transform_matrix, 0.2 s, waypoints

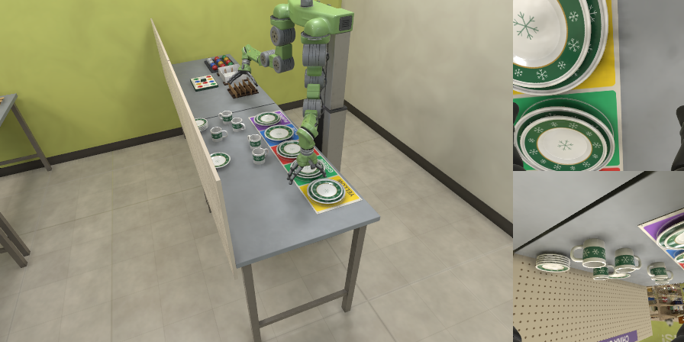R 261 -537 974, 41 52 -74, -79 62 0, 126, tips 18 -101 127, 18 102 128, -18 102 128, -18 -102 129. L 268 512 904, -1 0 -100, 99 -13 -1, 126, tips 18 85 140, 18 -85 140, -18 -85 140, -18 85 140. Base. Camera 839 1627 1919, -22 -76 -61, -94 33 -7
right matrix: -0.460 -0.786 0.413 0.261 -0.584 0.619 0.525 -0.537 -0.668 0.000 -0.744 0.974; gripper: 0.126; thumb: 0.018 -0.101 0.127; index: 0.018 0.102 0.128; middle: -0.018 0.102 0.128; ring: -0.018 -0.102 0.129
left matrix: 0.128 0.992 -0.011 0.268 0.992 -0.128 0.003 0.512 0.002 -0.011 -1.000 0.904; gripper: 0.126; thumb: 0.018 0.085 0.140; index: 0.018 -0.085 0.140; middle: -0.018 -0.085 0.140; ring: -0.018 0.085 0.140
base: 0.000 0.000 0.000

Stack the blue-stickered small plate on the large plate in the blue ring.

right matrix: -0.460 -0.786 0.414 0.261 -0.584 0.619 0.525 -0.537 -0.669 0.000 -0.744 0.974; index: 0.018 0.102 0.129; middle: -0.018 0.102 0.129
left matrix: 0.197 0.980 -0.007 0.310 0.980 -0.197 -0.002 0.480 -0.004 -0.006 -1.000 0.901
